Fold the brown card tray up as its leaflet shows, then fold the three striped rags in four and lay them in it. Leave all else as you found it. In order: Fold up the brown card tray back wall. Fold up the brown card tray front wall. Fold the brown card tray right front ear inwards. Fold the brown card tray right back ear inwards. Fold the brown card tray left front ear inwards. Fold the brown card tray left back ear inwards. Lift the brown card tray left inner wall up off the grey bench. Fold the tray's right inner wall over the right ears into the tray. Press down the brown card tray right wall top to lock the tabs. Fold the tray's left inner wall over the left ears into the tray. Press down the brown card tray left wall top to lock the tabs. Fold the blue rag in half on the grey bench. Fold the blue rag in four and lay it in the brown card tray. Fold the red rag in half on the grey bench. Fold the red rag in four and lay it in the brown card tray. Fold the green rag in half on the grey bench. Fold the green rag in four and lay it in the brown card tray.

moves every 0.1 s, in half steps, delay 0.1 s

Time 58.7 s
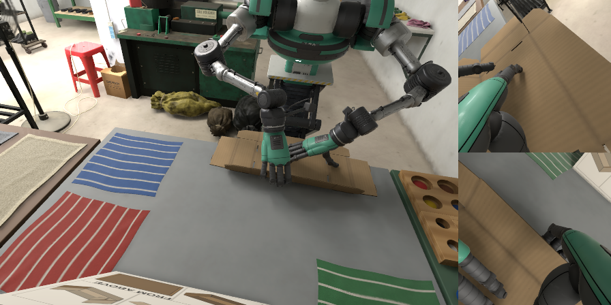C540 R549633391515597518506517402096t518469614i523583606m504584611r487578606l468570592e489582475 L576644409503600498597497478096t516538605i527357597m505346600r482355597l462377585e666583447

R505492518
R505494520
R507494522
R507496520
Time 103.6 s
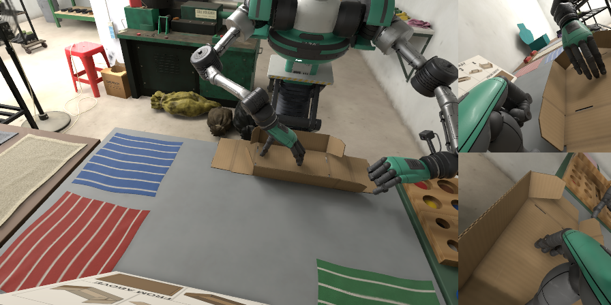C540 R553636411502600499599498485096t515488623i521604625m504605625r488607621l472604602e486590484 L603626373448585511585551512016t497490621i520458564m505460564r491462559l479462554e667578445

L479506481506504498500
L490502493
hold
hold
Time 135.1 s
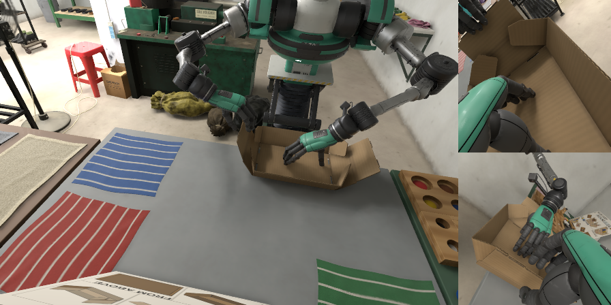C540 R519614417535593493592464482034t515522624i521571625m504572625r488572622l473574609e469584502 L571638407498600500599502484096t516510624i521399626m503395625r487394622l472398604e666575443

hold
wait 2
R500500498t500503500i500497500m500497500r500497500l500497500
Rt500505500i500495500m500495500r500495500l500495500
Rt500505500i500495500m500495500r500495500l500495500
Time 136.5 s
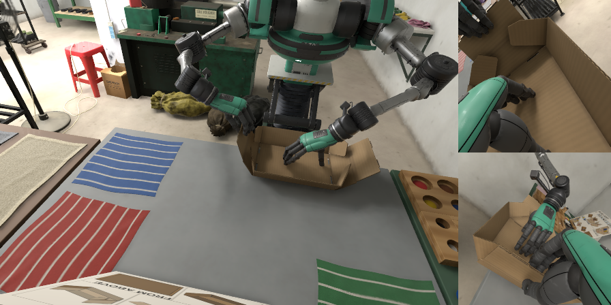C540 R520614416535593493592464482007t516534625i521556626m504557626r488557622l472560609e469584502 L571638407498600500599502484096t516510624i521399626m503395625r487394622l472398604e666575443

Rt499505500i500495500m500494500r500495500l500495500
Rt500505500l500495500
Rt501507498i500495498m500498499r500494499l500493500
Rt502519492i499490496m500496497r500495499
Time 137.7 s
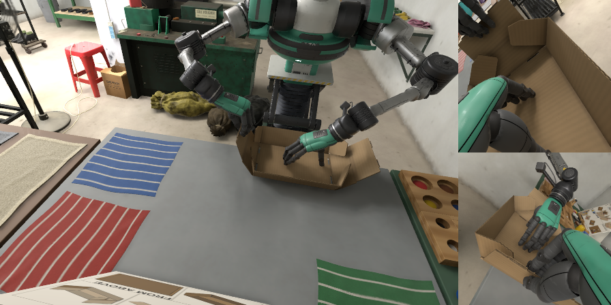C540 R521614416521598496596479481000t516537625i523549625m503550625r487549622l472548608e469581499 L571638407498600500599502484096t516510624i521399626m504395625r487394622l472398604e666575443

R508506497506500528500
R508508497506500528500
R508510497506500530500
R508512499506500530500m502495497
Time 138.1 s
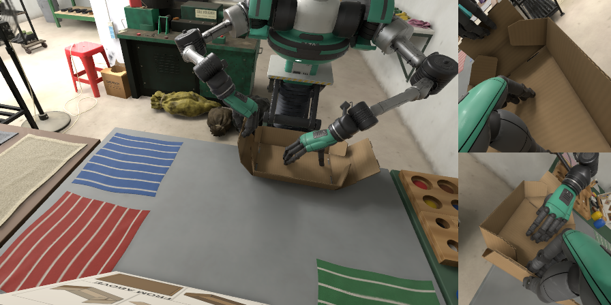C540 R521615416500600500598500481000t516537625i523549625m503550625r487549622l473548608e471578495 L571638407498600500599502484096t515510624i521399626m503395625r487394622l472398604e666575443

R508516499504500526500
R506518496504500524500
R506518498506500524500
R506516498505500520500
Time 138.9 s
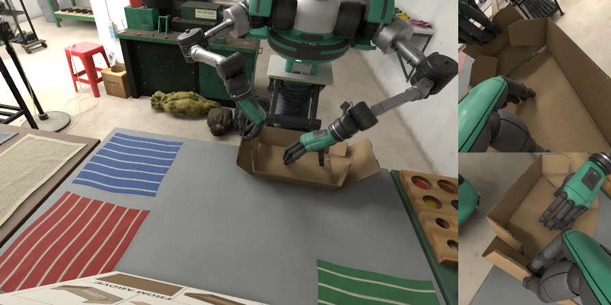C540 R522618416478597504596523481000t516537625i522549625m505550625r488549622l473548608e474577489 L571638407498600500599502484096t515510624i521399626m503395625r487394622l472398604e666575443

hold
R502510498503500508500
R504516496505500516500
R506520496505500520500
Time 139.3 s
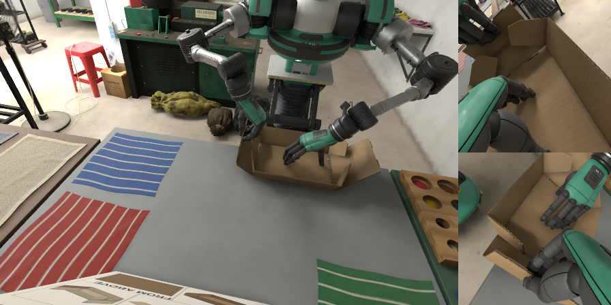C540 R522619416472596505594528482000t516537625i521549625m505550625r488549622l473548608e475577487 L571638407498600500599502484096t515510624i521399626m503395625r487394622l472398604e666575443

R506522496505500522500
R506522496505500522500
R506522496505500520500
R506520496505502518500
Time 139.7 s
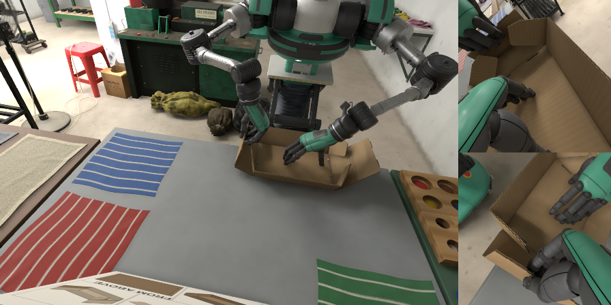C540 R523623416458591508589542483000t516537625i521549625m505550625r488549622l473548608e478576483 L571638407498600500599502484096t515510624i521399626m503395625r487394622l472398604e666575443

R504520496503502518500t503533483i498485493m500496498
R504518496503500516500
R504516496503500514500
R506514496503500512500
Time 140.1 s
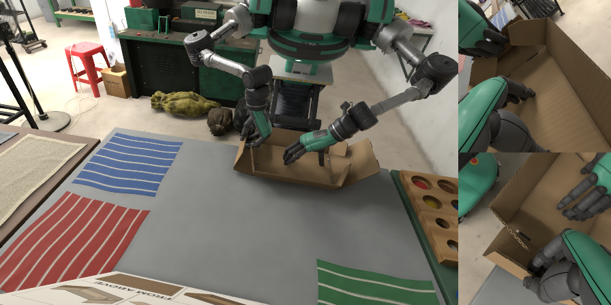C540 R524625416448585510584553484000t516538624i521550625m505550625r488549622l474547608e481576480 L571638407498600500599502484096t515510624i521399626m503395625r487394622l472398604e666575443

R504516496503500512500t503533484l498502501
hold
Rr501494497l496502501
R498508498502502500500
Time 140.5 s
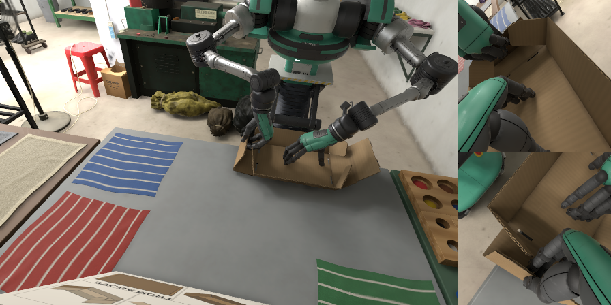C540 R524626416444582510581557485000t515538624i521550625m505550625r488549622l475547608e483576478 L571638407498600500599502484096t515510624i521399626m503395625r487394622l472398604e666575443

Rt504533484l494502501
R500506496
hold
hold
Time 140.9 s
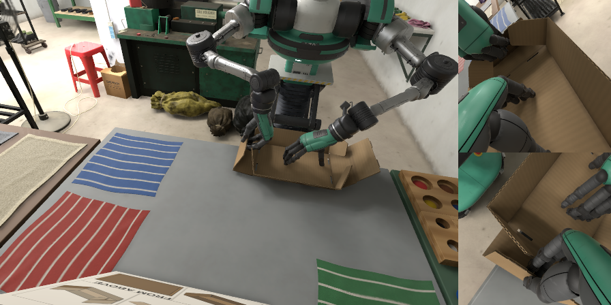C540 R525627416444582510581557484000t515538624i521550625m505550625r488549622l475547608e483576478 L571638407498600500599502484096t515510624i521399626m503395625r487394622l472398604e666575443

hold
Rm500496499l493502501
hold
hold
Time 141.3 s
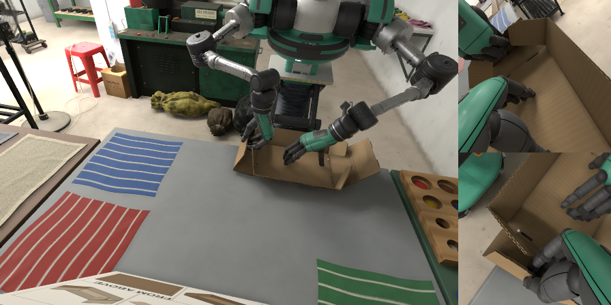C540 R525626416444582510581557484000t515538624i521550625m504551625r488549622l475547608e483576478 L571638407498600500599502484096t515510624i521399626m503395625r487394622l472398604e666575443

hold
hold
hold
Rl492502501
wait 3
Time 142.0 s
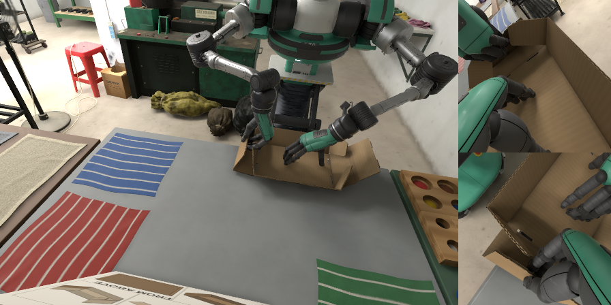C540 R525626416444582510581557484000t515538624i521550625m504551625r488549622l474548608e483576478 L571638407498600500599502484096t515510624i521399626m503395625r487394622l472398604e666575443

R494500498501502492500r501493496l491502501
R490494499499502484500
R488490499499500480500
R488486499497500480500t505533484i498485493l496498500
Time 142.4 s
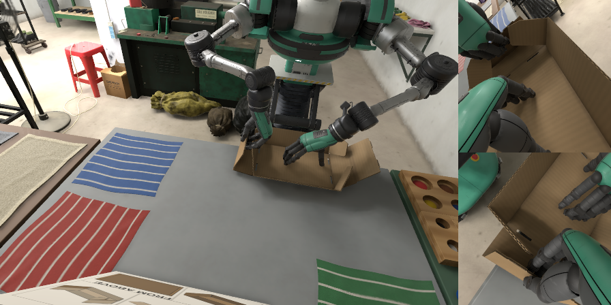C540 R524625416449586509584551483000t515538624i521550625m504551625r487549622l470551610e481577480 L571638407498600500599502484096t515510624i521399626m503395625r487394622l472398604e666575443

R488486501498500476500l504496499
R488486501496502474500
R488486501496502472500t504533484i497484493
R488486501494502470500
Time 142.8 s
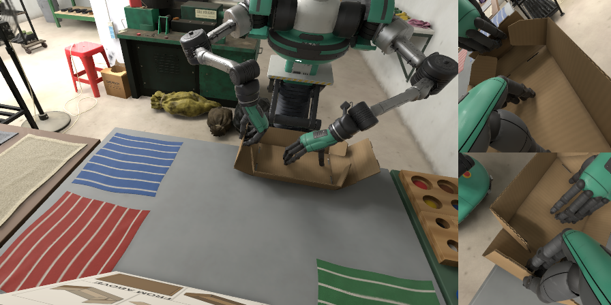C540 R522622416467594506592534482000t516538624i522550625m504551625r487549622l473548609e476577486 L571638407498600500599502484096t515510624i521399626m504395625r487394622l472398604e666575443

R488486501494500472500
R488488501496500474500i501486494
R488490499496500474500
R488492499496502474500
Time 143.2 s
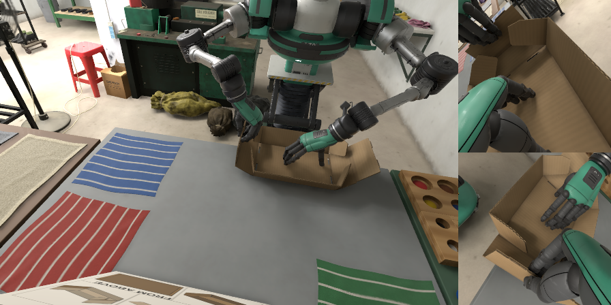C540 R520619416486599502597514482000t516538624i522550626m504551626r487549622l473548609e472578492 L571638407498600500599502484096t515510624i521399626m504395625r487394622l472398604e666575443

R492494499497502484500i498484493
hold
hold
Ri501485494
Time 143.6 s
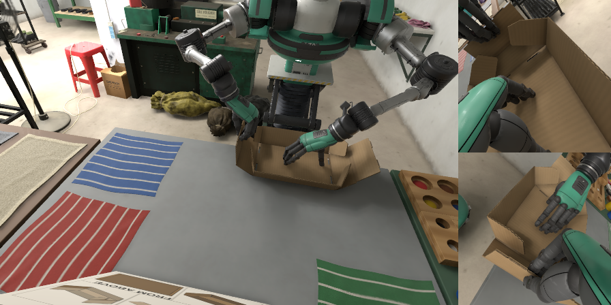C540 R520619417493600501598507481000t515538624i518550625m504551626r487549622l473548609e471578494 L571638407498600500599502484096t515510624i521399626m503395625r487394622l472398604e666575443

hold
Rt502517494i502492497m500498499r501496498
Rt500501500i501500500m500500501r500500501
Rt500499500i500501500m500501500r500501500l500501500
Ri499503501m500502500r500502500l500502500
Rt500500499i499507501m500503499r500503499l500503500
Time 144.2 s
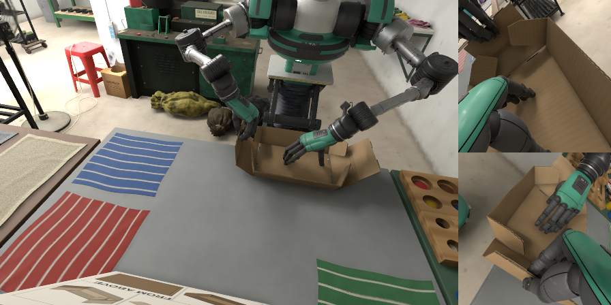C540 R520619416493600501598507481001t515534625i518550625m504551626r487550622l473548609e471578494 L571638407498600500599502484096t515510624i521399626m503395625r487394622l472398604e666575443

Rt500499499m500504500r500504500l500504500
Rt500493499i500513499m500510500r500511500l498512501
Rt500490500i501510499m500511500r501509500l499516501
Rt500494500i502511500r501509500l500513500
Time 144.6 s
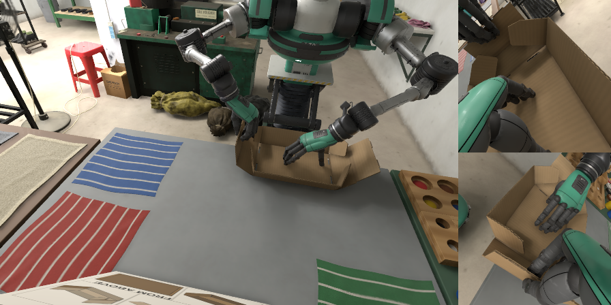C540 R520619416493600501598507481012t515531624i517557626m504559626r487557622l472557609e471578494 L571638407498600500599502484096t515510624i521399626m503395625r487394622l472398604e666575443

Rt500499500i503506500r500506500
Rt500502500r500504500l501503500
Ri502500499
Rl500501500
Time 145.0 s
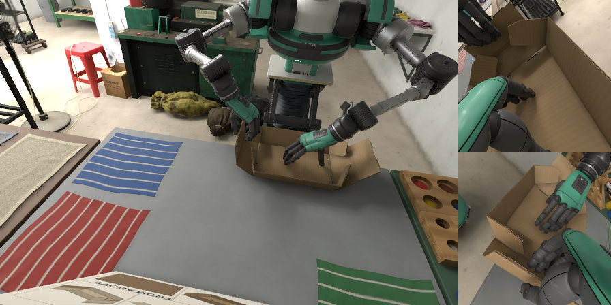C540 R520619416493600501598507481022t515528624i521565625m504565625r488565621l472567609e471578494 L571638407498600500599502484096t515510624i521399626m503395625r487394622l472398604e666575443

hold
hold
R498474500500500496500t500494500i500506500m500506500r500506500l500506500
R494446502499500490500t500489500i500512500m500512500r500511500l500511500
R484436501497500482500t500484500i500516500m500516500r500512500l500516500
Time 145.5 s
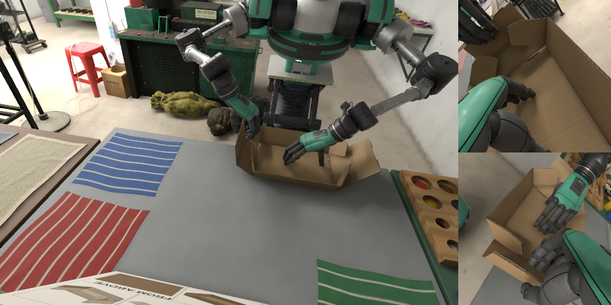C540 R519614417496600501598504481031t515524624i521570625m504570625r488570622l472573609e470577495 L571638407498600500599502484096t515510624i521399626m504395625r487394622l472398604e666575443

R476450502496500476500r500512500
R470474504496500474500
R466494506495500478500
R464506506497500480500
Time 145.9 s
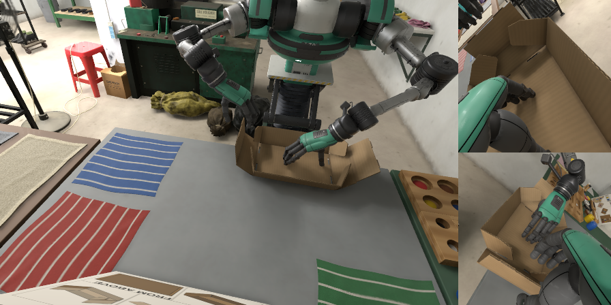C540 R514607418512599497597488481054t515512624i521581625m504582625r488582622l472584609e468576499 L571638407498600500599502484096t515510624i521399626m503395625r487394622l472398604e666575443

R462508503497500482500
R466512504497500482500
R468516504497500482500
R470520504497500482500
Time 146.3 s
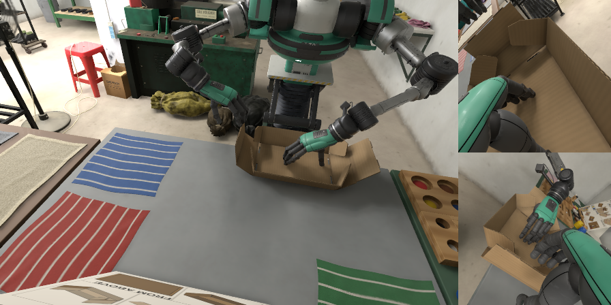C540 R508609419525597495595475482055t515512624i521581625m504582625r488582622l472584609e466578504 L571638407498600500599502484096t515510624i521399626m503395625r487394622l472398604e666575443

R472522504497500484500
R484530503497500484500
R496538500499500486500
R502546498499500486500
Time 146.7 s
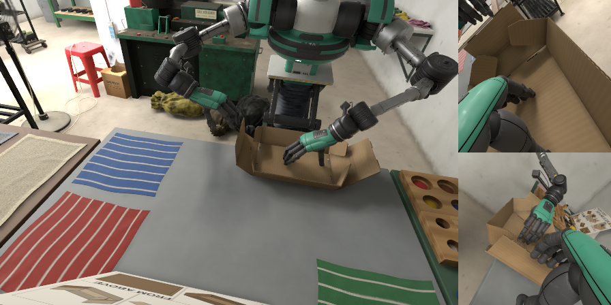C540 R504614420536593493591464482055t515512624i521581625m504582625r488582622l472584609e467581506 L571638407498600500599502484096t515510624i521399626m503395625r487394622l472398604e666575443

R502544496499500486500
R502528498
hold
hold
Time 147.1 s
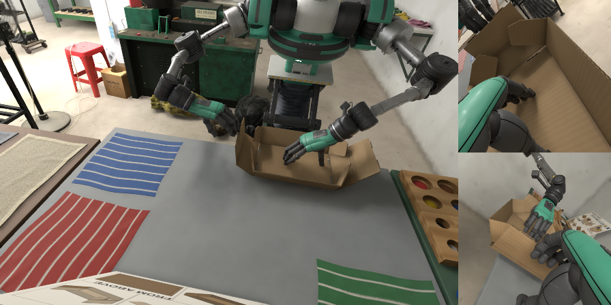C540 R505620419541591492589458482055t515512624i521581625m504582625r488582622l472584609e468584506 L571638407498600500599502484096t515510624i521399626m504395625r487394622l472398604e666575443

R500502498
hold
R504502498
R512500497
R520496495
R529488492
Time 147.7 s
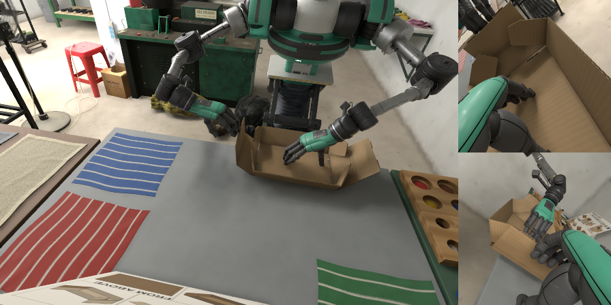C540 R507620419541591492589458482055t515512624i521581625m504582625r488582622l472584609e468584505 L571638407498600500599502484096t515510624i521399626m503395625r487394622l472398604e666575443

R533484490
R537484490
R539486493
R541486491
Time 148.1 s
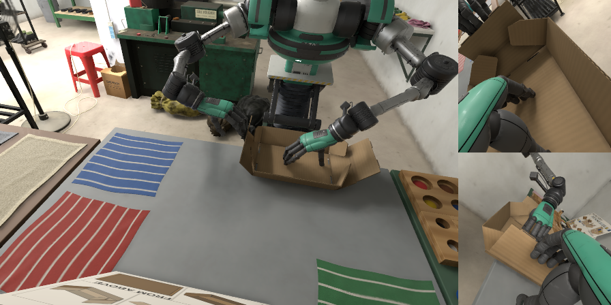C540 R513617418541591492589458482055t515512624i521581625m504582625r488582622l472584609e469584504 L571638407498600500599502484096t515510624i521399626m504395625r487394622l472398604e666575443

R541490491
R541494491
R541500491
R541504491
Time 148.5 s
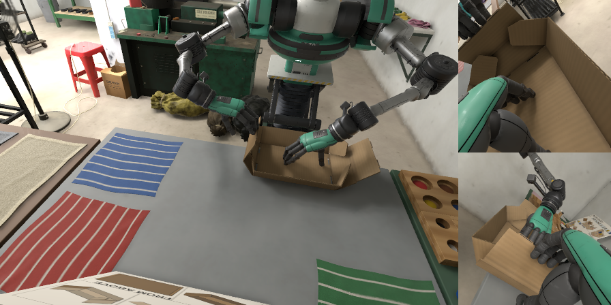C540 R522615416541591492589458482055t515512624i521581625m504581625r488582622l472584609e470585502 L571638407498600500599502484096t515510624i521399626m504395625r487394622l472398604e666575443

R539506491
R537508492
R533512492498500500500i500502501
R531514492
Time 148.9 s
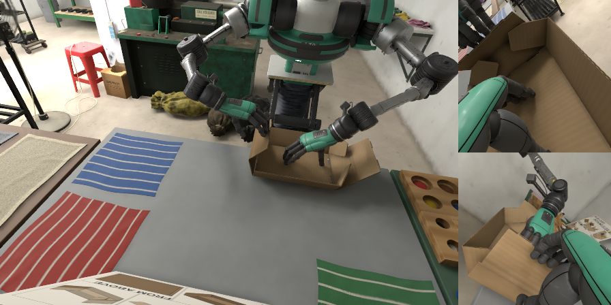C540 R529616415541591492589458482054t515512624i521581625m504582625r488582622l472584609e472586500 L571638407498600500599502484096t515510624i521399626m504395625r487394622l472398604e666575443

R526516494
R524518494
R518516495
hold
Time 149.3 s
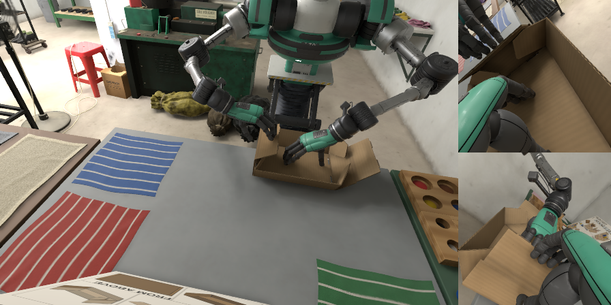C540 R535619414542591492589457483056t515512624i521583626m504582625r488582622l472584609e474588498 L571638407498600500599502484096t515510624i521399626m503395625r487394622l472398604e666575443

hold
Ri500499499
hold
R500504498
R506508496
R510512497
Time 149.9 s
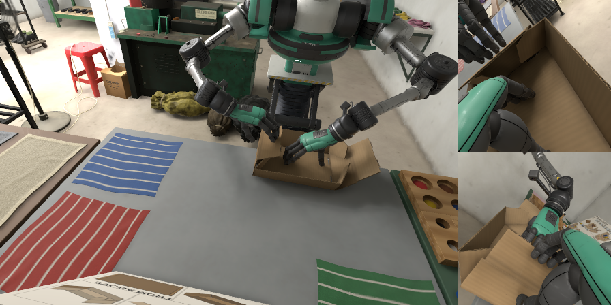C540 R535619413542590491589457483055t515512624i521582625m504582625r488582622l472584609e474589498 L571638407498600500599502484096t515510624i521399626m503395625r487394622l472398604e666575443

R510512497
R508512497
R506512496
R504512496
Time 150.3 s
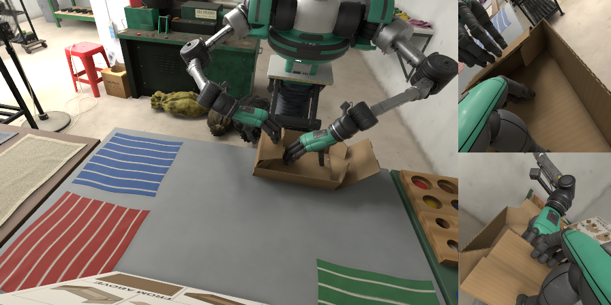C540 R537621413542590491589457483056t515512624i521582625m504583625r488582622l472584609e475589498 L571638407498600500599502484096t515510624i521399626m503395625r487394622l472398604e666575443

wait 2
R500506498
Rm499498501
hold
L504504500
